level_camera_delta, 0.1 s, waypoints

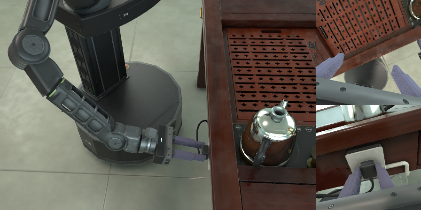R 103 837 526, 97 25 -6, -6 1 -100, 33. L 240 447 843, 0 100 0, -67 0 -74, 110. Camera 1507, -3 76 65, 100 3 0

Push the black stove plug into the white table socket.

R500500501499500500488 L502500500500500500500
